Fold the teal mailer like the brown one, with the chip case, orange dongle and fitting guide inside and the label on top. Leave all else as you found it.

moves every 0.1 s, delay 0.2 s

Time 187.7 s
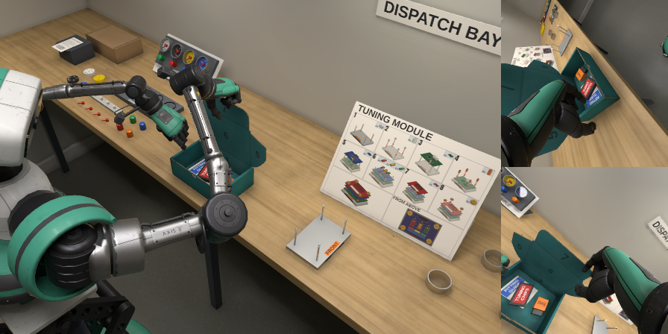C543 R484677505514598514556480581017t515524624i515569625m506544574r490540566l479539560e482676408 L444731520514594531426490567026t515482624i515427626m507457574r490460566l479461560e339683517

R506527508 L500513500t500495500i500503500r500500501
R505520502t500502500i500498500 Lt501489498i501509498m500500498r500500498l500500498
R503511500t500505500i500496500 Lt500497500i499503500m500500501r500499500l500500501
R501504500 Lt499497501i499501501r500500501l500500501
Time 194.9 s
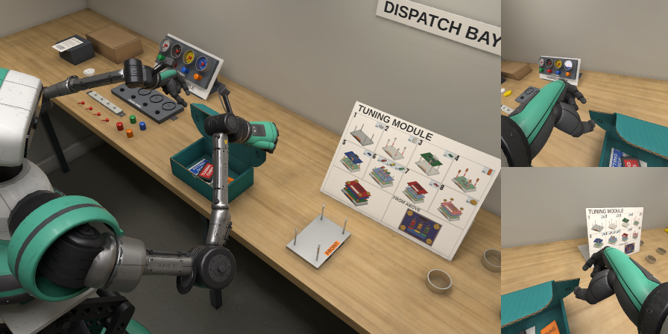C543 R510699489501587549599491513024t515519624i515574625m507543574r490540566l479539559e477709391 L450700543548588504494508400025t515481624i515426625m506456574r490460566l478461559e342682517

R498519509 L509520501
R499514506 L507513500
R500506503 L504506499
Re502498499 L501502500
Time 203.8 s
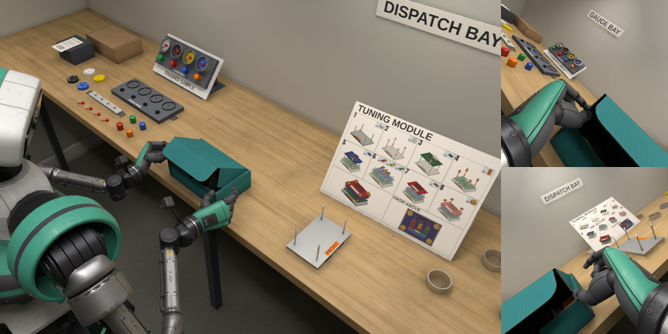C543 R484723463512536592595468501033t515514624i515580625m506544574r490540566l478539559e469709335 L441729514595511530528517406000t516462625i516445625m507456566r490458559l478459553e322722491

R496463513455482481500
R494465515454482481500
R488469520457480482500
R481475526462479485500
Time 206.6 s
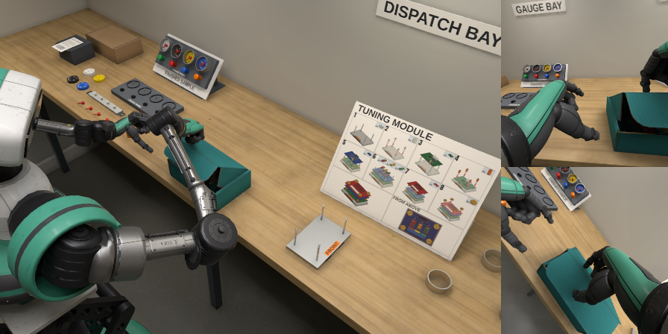C543 R455713500506600506534492594034t515513625i515580625m506544574r490540566l478539559e479698402 L425722527561579504458537417060t515504625i515402626m506456574r490459565l479461559e301684506

Rt500500499 L517494523511524538500
Rt500500499 L529497516510530534500
L547503504505537525500
L560508496500541518500
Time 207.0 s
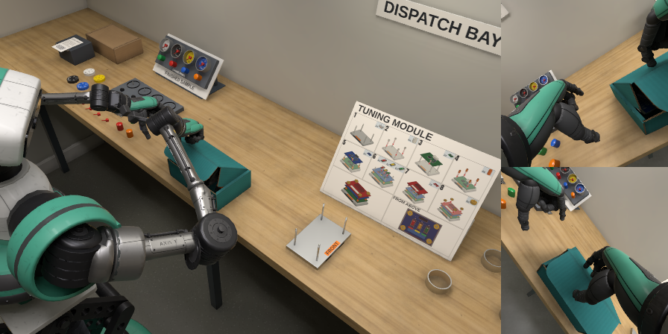C543 R455713500506600506534492594034t515513625i515580625m506544574r490540566l478539559e479697402 L429720537518598506421518441061t515505624i515402626m506456574r490460566l479461559e319682515

L565510492497541513500
L562510491496538511500
L552509492497532508500
L537506493498523505500
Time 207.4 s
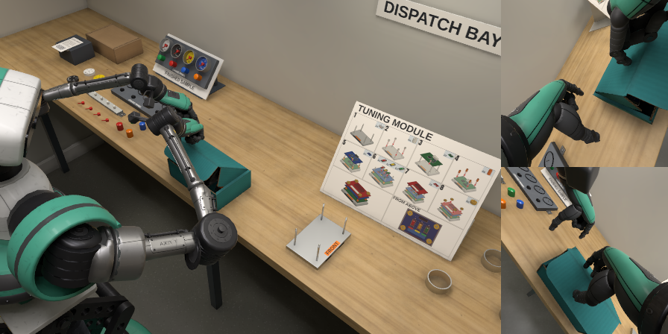C543 R455713500506600506534492594034t515513624i515580625m506544574r490540566l478539559e479697402 L454723535494600501400494498061t515505624i515402626m506456574r490460566l479461559e352683516

L518504497500512502500
Rt499501500
L499500501
L499500500500500500500
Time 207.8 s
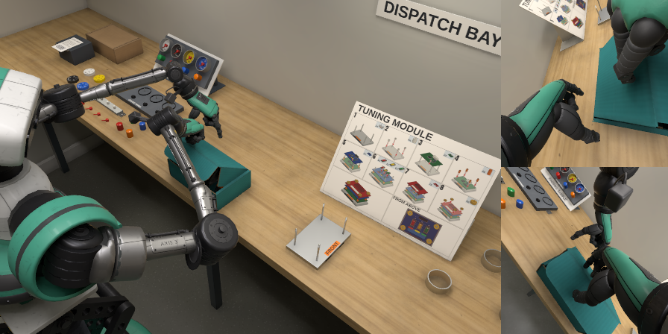C543 R455713500506600506534492594034t515513624i515580625m506544574r490540566l478539559e479697402 L464725533489599502403489520061t515505624i515402626m506456574r490460566l479461559e368681511

hold
hold
R499500500500502500500 L500505499
R497500500500504500500 L499512497500502500500
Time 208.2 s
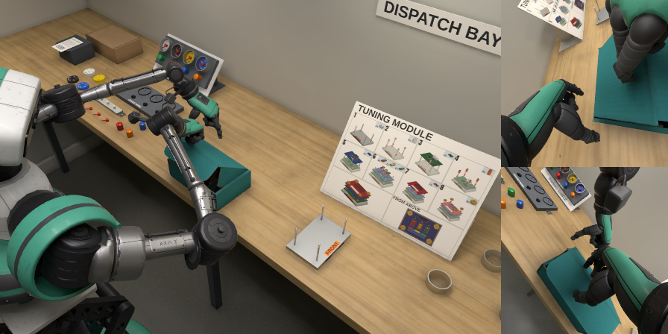C543 R455713500506600506534492594034t515513624i515580625m506544574r490540566l478539559e479697402 L464725533489599502403489520061t515505624i515402626m506456574r490460566l479461559e368681511

R497500500501504500500 L497520495500503500500
R498500500501502499500t501503500 L495524493500504500500
R498501499504501496500t501508500i500492500m500500499 L494521492
R498502499507500493500m500500498r500501498l501500498 L495514493
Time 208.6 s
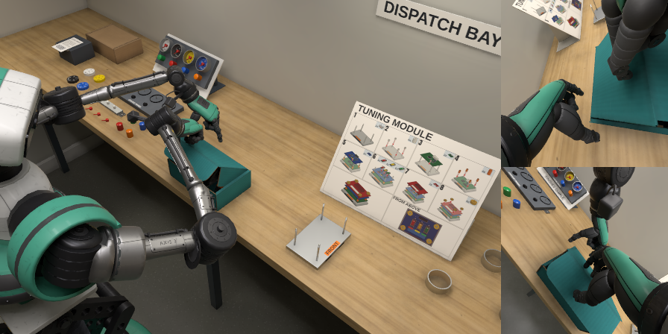C543 R454713500507600507538491592034t514513624i515581625m506544574r490540566l478539559e479698403 L463730531489599502403489523061t515505624i515402626m506456574r490460566l479461559e367685511

R499505498512500489500m500500497 L497506496
R499507498515500486500t501506499i501493499m500500497r500500497l501500498 L499501498500501500500
R499508498517500484500t501507499i501493499m500500497r500500497l500501498
R499509499517500484500i501493499m500500497e502509485 L500499500
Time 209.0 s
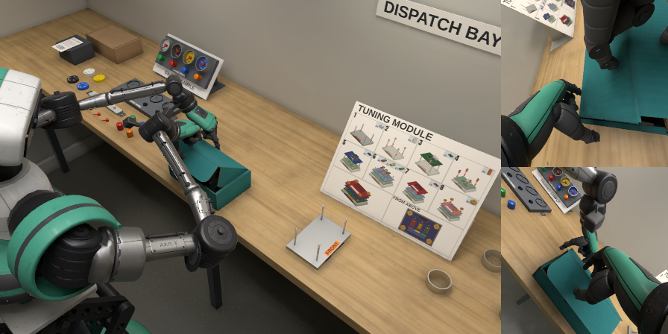C543 R454714500518597518536477590027t515518624i515576625m506544572r490541564l479539558e479700399 L461736529489599502404489524061t515505624i515402626m506456574r490460566l479461559e365687511

R500509500517500484500l500501498
R500509500516500484500t500506500i500494500r499501498
R501509500516500484500r499501499 Li500500499
R501510501517500484500t500507500i500495500m500500501r500501500
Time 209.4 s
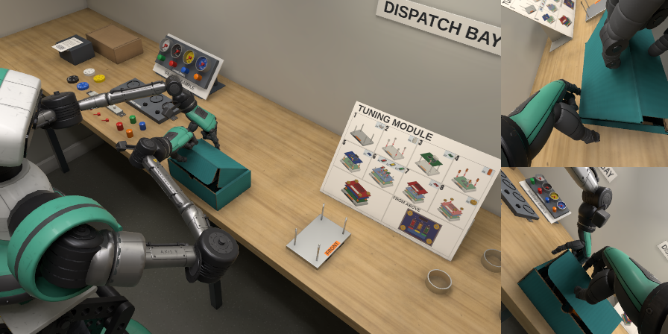C543 R454716501539584539528449582022t515520624i516572625m506544568r490540561l479540556e480704393 L461735529489599502404489525061t515505624i515401626m506456574r490460566l479461559e365687511

R501512500516500485500t501507499i501494499r500500501l500500501
R499515498514500487500t501507499i500494499e496511491
R498518496512500488500
R497519496511500489500i500494499 Li501501501
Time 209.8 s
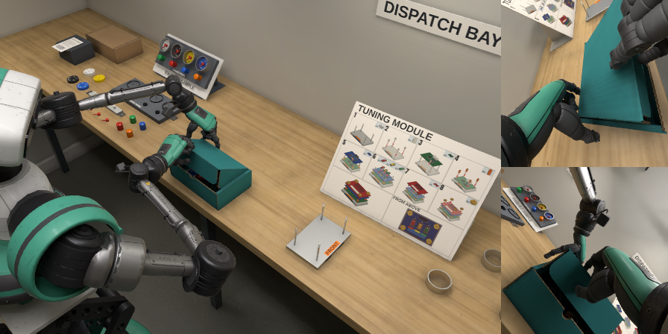C543 R454719501556561556513427567018t514523624i515570625m506544569r490541561l478540556e478709389 L461735529489599502404489525061t515504624i514401625m506456574r490460566l479461559e365687511

R498517497509500492500i501494499m500500499r500500499l501500499
R499512498506500494500
R500507500m500500498r500501498l500500498 L500500500500500500500i502502501
R501504501501500498500t501504499i501495499m500500498r500501498
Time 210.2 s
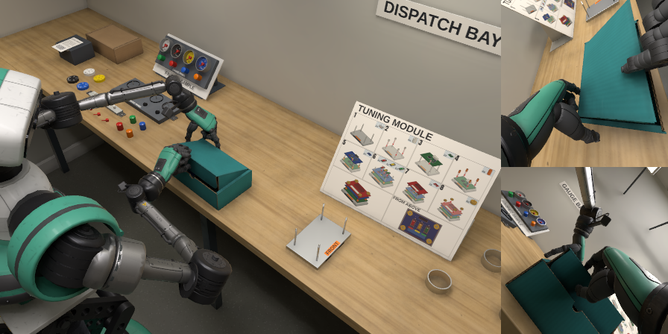C543 R453725500562547563504418557018t514524624i515570625m506544568r490541561l479540555e475713387 L461735529489599502404489525061t515504624i514401625m506456574r490460566l479461559e365687511

Rt501503500i500496500
Rt501502500i500497500 Li502503501
Rm500500501r500500501
R502500501498500502500t500501500i500499500r500500501
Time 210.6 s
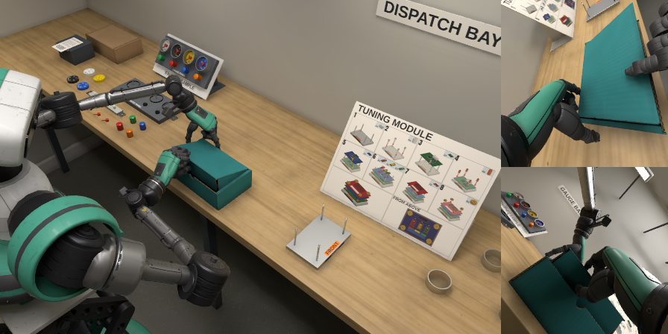C543 R453725500563545563502418557018t514524624i515570625m506544567r490542559l478540554e475713387 L462735529489599502404489524061t515504624i515401625m506456574r490460566l479461559e365687511

R501499500495500505500t500500499i501500500m500500501r500500499
R501497500490500509500t500499500i500501500m500500499r500500499
R501495500486500514500t500498500i500502500m500500499e506491503 Li501503501
R501494500483500516500t500498500i500502500e507489506 L500500500i501504501
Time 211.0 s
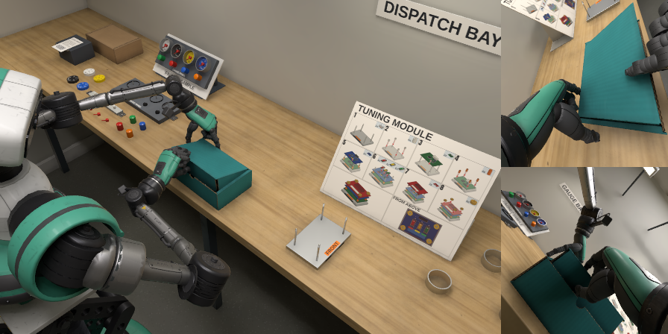C543 R453725499560553560508422562020t514522624i515572625m506544567r490542559l478540554e476713387 L462735529489599502404489524061t515504624i515401625m506456574r490460566l479461559e365687511

R501494500482500517500t499498500i500503500e506488507 L502499502
R500494499482500517500t499496500i500504500m500500501r500500501e504490508 L504492504
R498495497483500517500t500490500i500510500m500500504r500500502l501499502e504490509 L507480507i500501500
R498497495483500516500t501490500m500500505l501499504 L505471506i499498499
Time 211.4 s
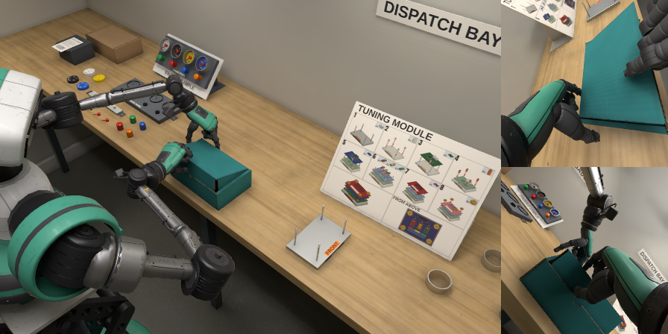C543 R453724499544578544524442578025t514520624i515575625m506544567r490542559l478540554e478709390 L462734530489599502404489525059t515504624i516405626m506456574r490460566l479461559e366686511

R498499495483500516500i500507500m500500505r500500502 L500465503i499497499e501482504
R498501496483500516500m500500504r500500502l500500504 L484467499
R497506497483500517500r500500502l500500502 L462473495
R497511498484500515500r500500502l500500502 L443481493
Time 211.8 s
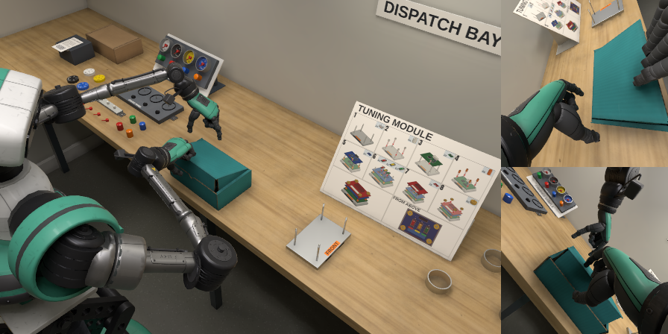C543 R451724496522595522536471589040t515510624i515586625m506543573r490542562l479539558e479705393 L460721531489599503404489525060t515504624i515402625m506456574r490460566l479461559e366680512

R497515499487500511500m500500501r500500502 L433485491
R498515499491500508500i501497500 L440489492
R499513498495500506500r500499501 L456492493
R500508499497500503500i501496500r500499501 L476496495
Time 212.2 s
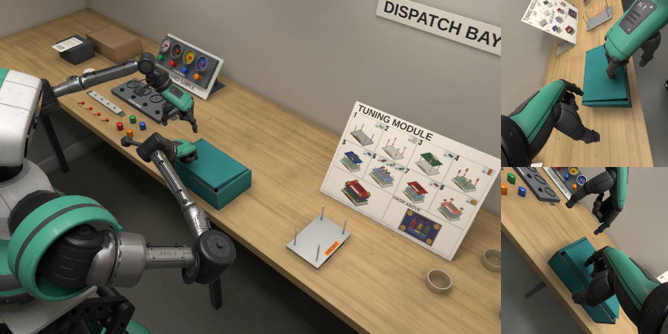C543 R450729495508599507538490592040t515509624i514586625m506543574r490542564l479539560e478706396 L438715529490599503404489524060t515505624i515402625m506456574r490460566l479461559e341681518

R501505499 L490498497
Rr500499501 L498500499
Ri500496500
hold
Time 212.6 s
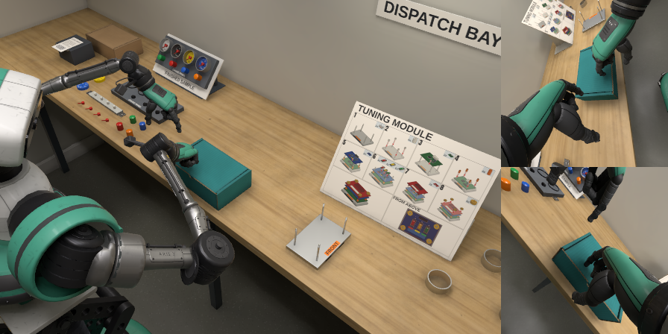C543 R449731495505600505539493592040t515509624i515585625m506543574r490540565l479539560e477706396 L432714527489599502404489525060t515504624i515402625m506456574r490460566l479461559e335681518

hold
R500494499 L494501499500492499500t500496500i500503500
R500486498499499501500 L487502497501482497500t500490500i500509500e474496498
R502474497i500499500 L478504495501469496500t500487500i500512500e460493495
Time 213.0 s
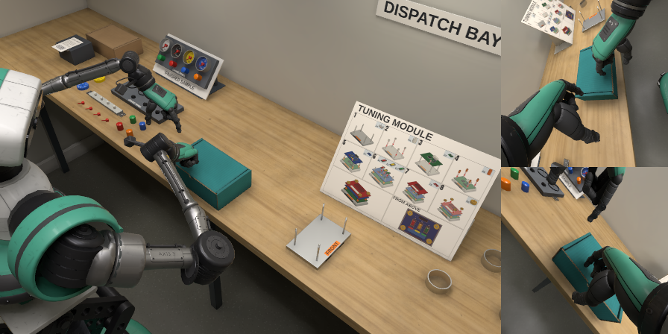C543 R450731494505600505539494592039t515509624i515583625m506543574r490540566l479539560e477706396 L432714527489599502403489522059t515504624i515403625m506456574r490460566l479461559e334681517

R507469493t500503500i500497500 L472504493501460495500t500487500i500512500
R521474481i500496500 L470506492501457494500t500487500i500512500
R534485469499502500500t501515499i501485499m500500498r500500498l500500498e518489466 L472506492501460494500t500488500i500512500
R546493461498503501500t500503500i500499500m500501500r500500501l501500500 L482503494500471496500t500490500i500512500
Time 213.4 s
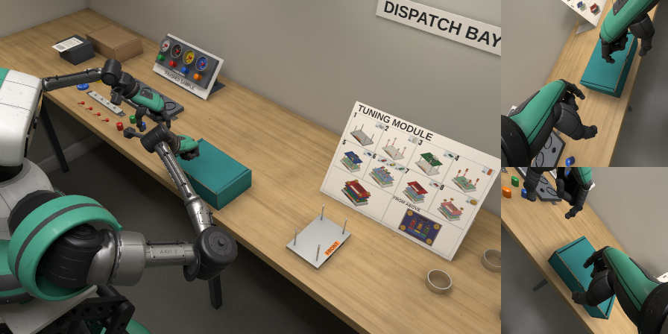C543 R453721491504600504538494592035t515511624i515580625m506543574r490540566l479539560e480702395 L422716525496600500404496472037t515489624i515417625m506456574r490460566l479461559e317678515

R549495459498503502500i500503500m500500501r500500501 L491501497500484498500t500491500i500507500
R550496458499503502500m500500501l500500501 Lt500497500i500505500
R550495459499504501500 Lt500498500i500503500
R549496458498504501500 Lt500502500i500501500
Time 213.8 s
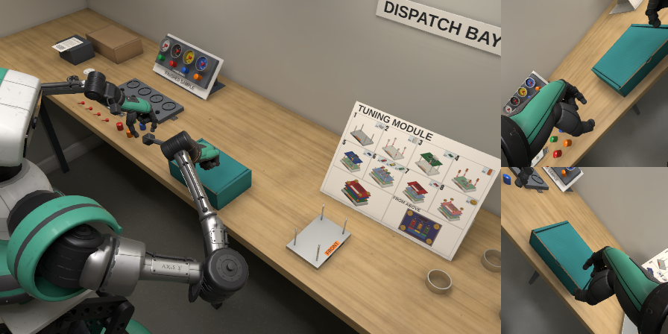C543 R471718475502600503542497591031t515515624i515578625m506544575r490540566l479539560e487698374 L417717524500600500415500447021t515478624i515428625m506456574r490460566l479461559e310677512

R547496460498503501500 Lt501493499i501508499m500500499r500500499l500500499
R539496467499503501500 Lt500499500i500501500m499500500r499500500l501500500
R528497476 L500500499500499500500t500495499i500506499l501500500
R515499487 L500500500t499501500i499497500m500500501l500500501
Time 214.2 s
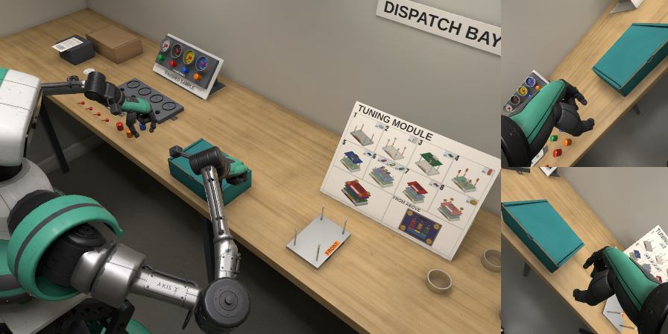C543 R490717459501600501546499589032t515515624i515579625m506544574r490540566l478539560e488691354 L417717524500600500415500447015t515475624i516433625m506456574r490460566l479461559e311677512

Lt500501500
hold
hold
Lr501500500
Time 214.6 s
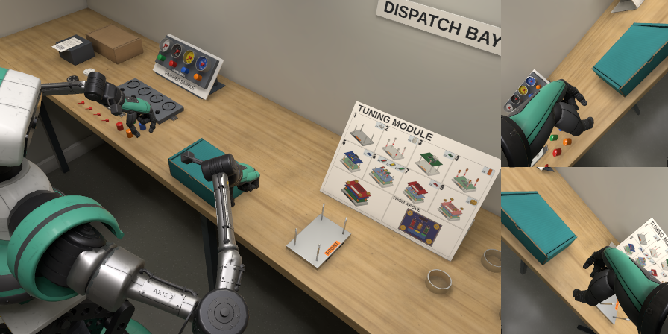C543 R493716455501600501547499588032t515515624i515579625m506544574r490540566l478539560e487689350 L417718524500600500416500446017t515475624i515431625m506456575r490460566l478461560e311677512

B500502500
B500506500
B500513500
B500521500
B500528500
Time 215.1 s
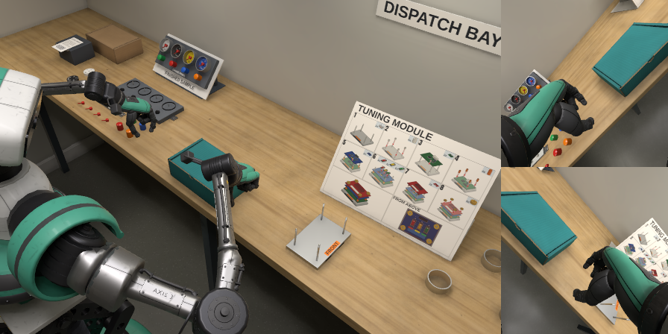C543 R492717456501600501547499588032t515515624i515579625m506544574r490540566l478539560e486689352 L416717525499600500416500446017t515476624i515431625m506456575r490460566l479461560e309677514

B500535500
B501541500
B501547499
B501551499
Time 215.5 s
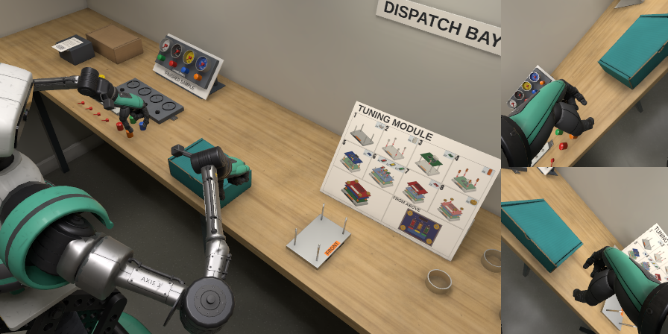C543 R484716464501600501547499588032t515515624i515579625m506544574r490540566l478539560e476689361 L407717533499600500416500446017t515476624i515431625m506456575r490460566l479461560e299677523

B500556499
B501560500
B501563500
B501564500
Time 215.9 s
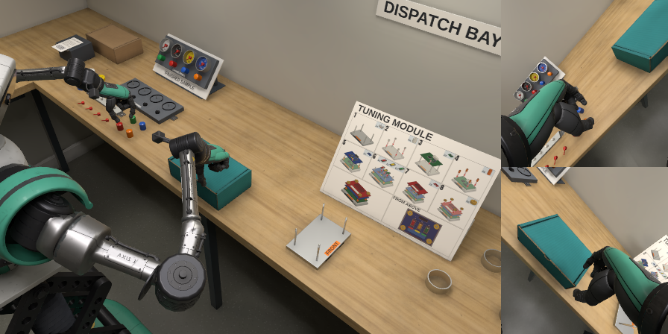C543 R469717478501600501547499588032t515515624i515579625m506544574r490540566l478539560e460689376 L392718547499600500415500447017t515476624i515431625m506456575r490460566l479461560e284677538

B501565499
B501566499
B501566500
B500564500
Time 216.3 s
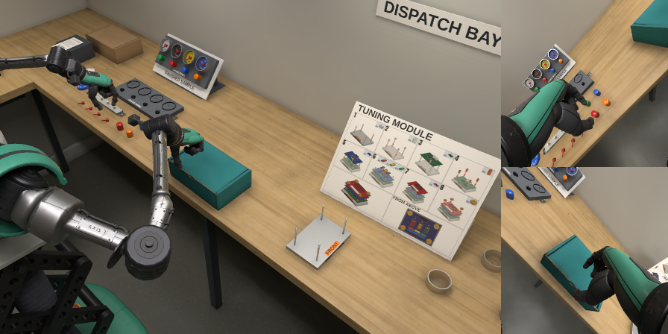C543 R450716496501600501547499588032t515515624i515579625m506544574r490540566l478539560e441689394 L373718565500600500415500447017t515476624i515431625m506456575r490460566l479461560e265677557

B501561500
B501558499
B501555500
B500550499
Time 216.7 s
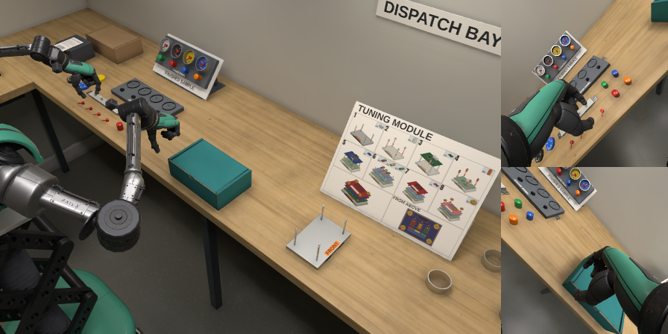C543 R431716514501600501547499588032t515515624i515579625m506544574r490540566l478539560e423689411 L354718583500600500415500447017t515476624i515431625m506456575r490460566l479461560e247677574

B500545500
B501539500
B501533500
B501526499
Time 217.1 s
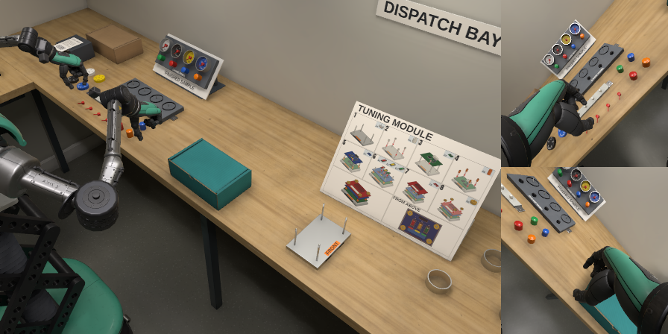C543 R415716529501600501547499588032t515515624i515579625m506544574r490540566l478539560e409689424 L339718598500600500415500447017t515476624i515431625m506456575r490460566l479461560e233677587

B500519500
L501499498 B500511500
hold
hold
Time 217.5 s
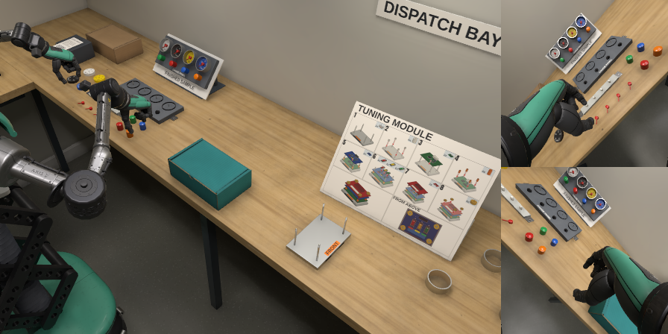C543 R410716535501600500547499588032t515515624i515579625m506544574r490540566l478539560e403689430 L333718604500600500415500447017t515476624i515431625m506456575r490460566l479461560e227677592

hold
hold
hold
hold
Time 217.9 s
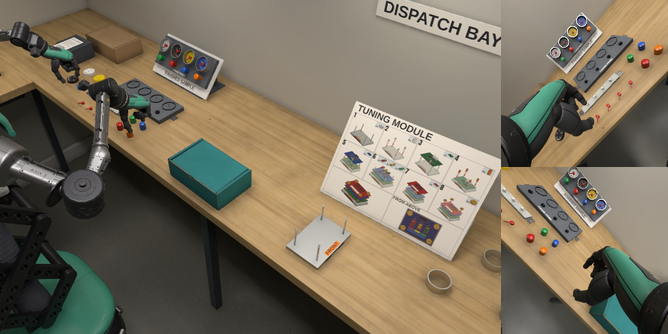C543 R410716534501600501547499588032t515515624i515579625m506544574r490540566l478539560e403689429 L334717603500600500415500447017t515476624i515431625m506456575r490460566l479461560e227677592

hold
hold
L493499509502498499500
L484499520503495497500
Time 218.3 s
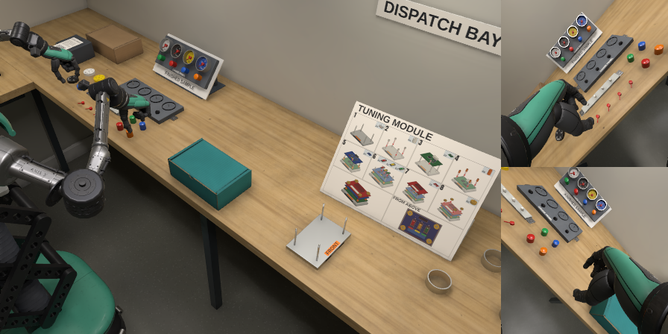C543 R409716534501600501547499588032t515515624i515579625m506544574r490540566l478539560e403689429 L333718603500600500415500447017t515476624i515431625m506456575r490460566l479461560e227677592

L473498535506491495500
L465497545508488494500
L461496551508487494500
L461496551508487493500
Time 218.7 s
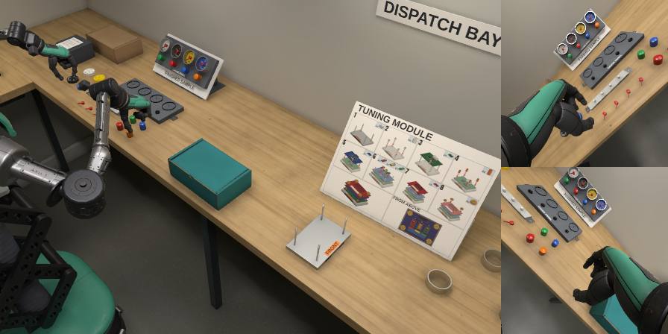C543 R410716534501600501547499588032t515515624i515579625m506544574r490540566l478539560e403689429 L326717613504600506420507440017t515476624i515431625m506456575r490460566l479461560e218674588

L461497551509487493500
L461498551509487493500
L461498551509487494500
L461498551509486494500
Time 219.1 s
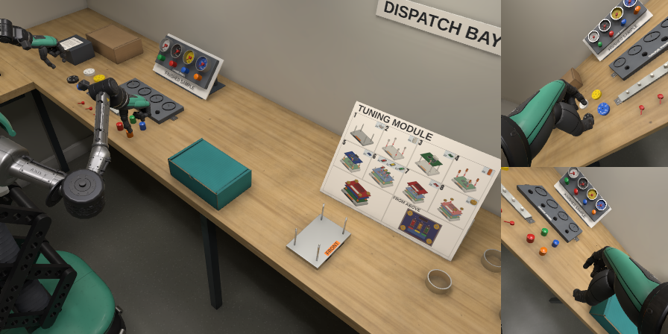C543 R410716534501600501547499588032t515515624i515579625m506544574r490540566l478539560e403689429 L311716635511598519434521428017t515476624i515431625m506456575r490460566l479461560e207668581

L462497551509486493500
L462497551509487493500
L462497551509487493500
L463498549508487494500
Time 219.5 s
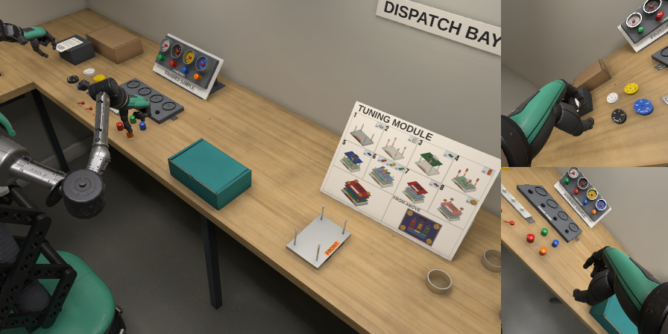C543 R410716534501600501547499588032t515515624i515579625m506544574r490540566l478539560e403689429 L296715656516593532451536421017t515476624i515431625m506456575r490460566l479461560e203666577

L470498540507489495500
L479499529505492496500
L489499515503496498500
hold
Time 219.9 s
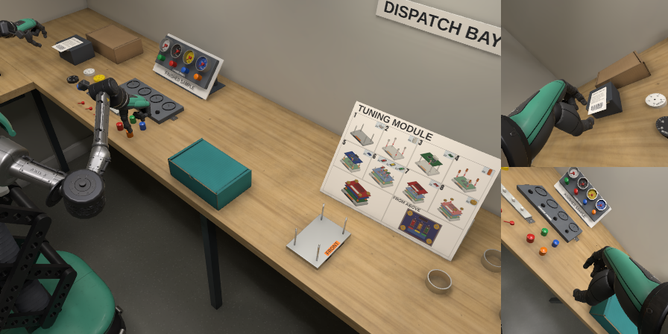C543 R410716534501600501547499588032t515515624i515579625m506544574r490540566l478539560e403689429 L283714675517588544467547418017t515476624i515431625m506456575r490460566l479461560e204666578

hold
hold
L500500500
L501505502503500499500
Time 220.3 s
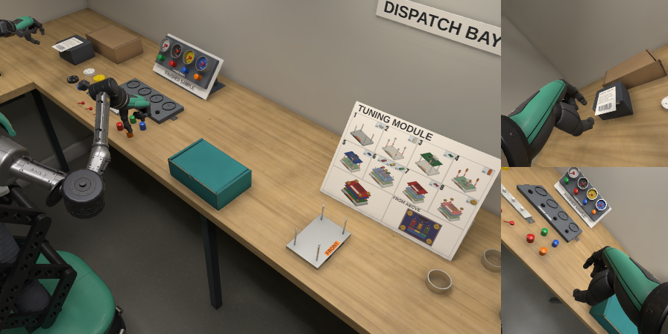C543 R410716534501600501547499588032t515515624i515579625m506544574r490540566l478539560e403689429 L281714677517587546469549418017t515476624i515431625m506456575r490460566l479461560e204667578

L503513504509499497500
L504521505514499495500
L506526506516499494500
L507528507518500494500
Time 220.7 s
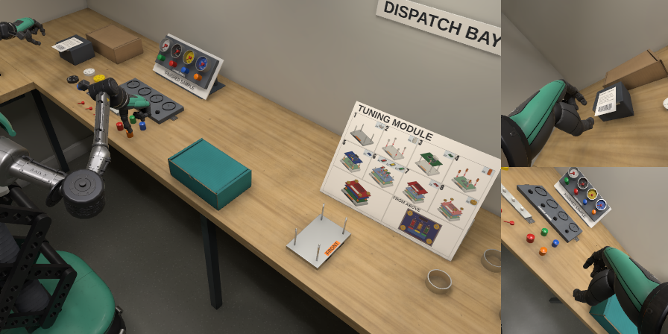C543 R410716534501600501547499588032t515515624i515579625m506544574r490540566l478539560e403689429 L281717679518583553471556422017t515476624i515431625m506456575r490460566l479461560e205668579

L508528509519500493500
L509530511520500492500
L510528514518500493500e528530515
L509519516512501496500
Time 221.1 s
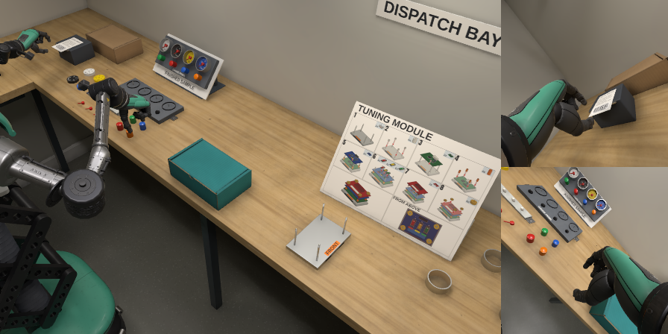C543 R410716534501600501547499588032t515515624i515579625m506544574r490540566l478539560e403689429 L285729683526563573479578441017t515476624i515431625m506456575r490460566l479461560e212678584

L508507517
L505503514
L503500510t500497500i500503500
Lt500496500i500504500
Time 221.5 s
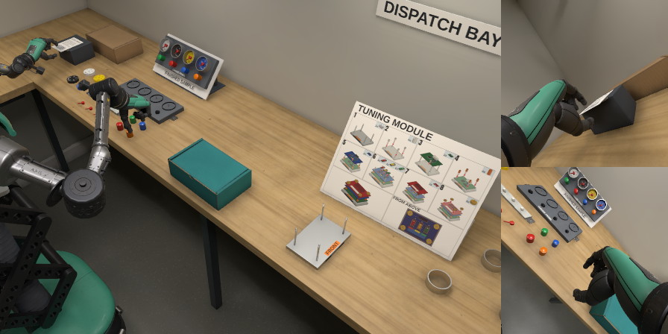C543 R410716534501600501547499588032t515515624i515579625m506544574r490540566l478539560e403690430 L288734690529554579481584450017t515476624i515431625m506456575r490460566l479461560e220685587

L500500501
Lt500497500i500504500
L500500500t500497500i500504500
Li500504500
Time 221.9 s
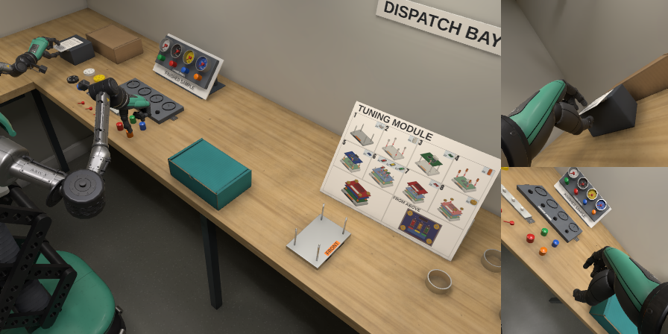C543 R410716534501600501547499588032t515515624i515579625m506544574r490540566l478539560e403690429 L288734691529554579481584449012t515472624i515434625m506456575r490460566l479461560e221685588

Lt499497500i500504500
Lt500497500i501504500
Li501504500
Lt500497500i500504500
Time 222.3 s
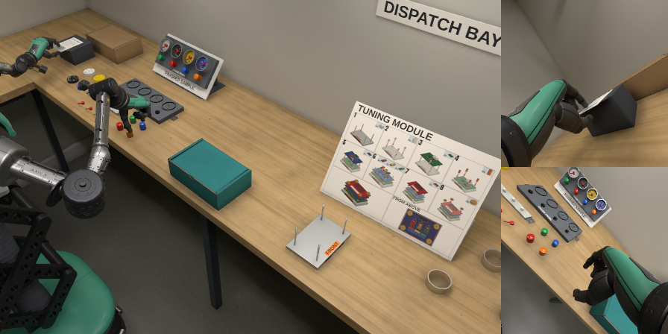C543 R410716534501600501547499588032t515515624i515579625m506544574r490540566l478539560e403690429 L288734691528554579481584449006t515469624i516439625m506456575r490460566l479461560e221685588

Lt500497500i500504500
Lt500497500i499500500
Lt500497501i500499500
Lt500497501
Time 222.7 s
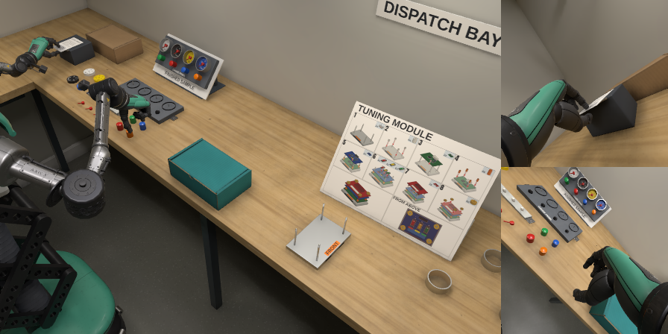C543 R410716534501600501547499588032t515515624i515579625m506544574r490540566l478539560e403690429 L288734691528554579481584449002t515466624i516442626m506456575r490460566l479461560e221685588

Lt500496500
Lt500494500
Lt500494500
Lt500497499i500504499m500500499l500500499
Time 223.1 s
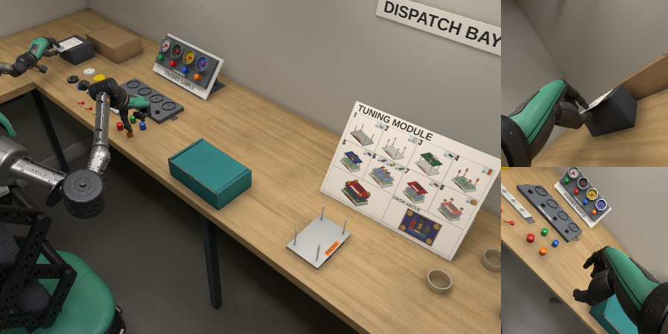C543 R410716534501600501547499588032t515515624i515579625m506544574r490540566l478539560e403690429 L288734691528554579481584449000t515462625i516441626m506456575r490460566l479461560e221685588

L500498500t501493497i502509497m500500497r500500498l500500498
L500495501t501489495i502514495r500500497l501500497
L500490500t501489495i502514495m500500497
L501484500t501490496m500500497r500500497l501499497
